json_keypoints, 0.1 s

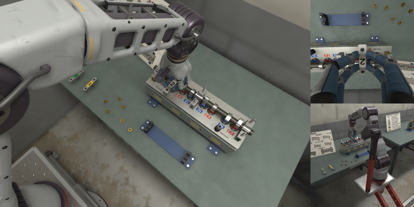R 844 -79 1104, 0 0 -100, 0 100 0, 12, tips 19 -13 146, 18 15 146, -18 14 146, -18 -13 146. Base. Camera 558 -249 1639, 32 28 -91, 65 -76 -1
{"arm": {"points": [844.2, -79.4, 1224.1, 844.2, -94.8, 1104.1, 844.1, -63.1, 1104.2], "thumb": [18.5, -12.9, 145.9], "index": [18.4, 14.7, 146.1], "middle": [-18.4, 14.4, 146.0], "ring": [-18.4, -13.3, 145.8]}, "base": [0.0, 0.0, 0.000]}

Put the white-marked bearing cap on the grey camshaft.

{"arm": {"points": [873.4, -126.8, 1226.4, 873.4, -137.6, 1106.5, 873.2, -117.1, 1106.4], "thumb": [18.5, 8.5, 135.0], "index": [18.4, -17.0, 129.1], "middle": [-18.4, -15.6, 129.9], "ring": [-18.4, 16.5, 129.8]}}
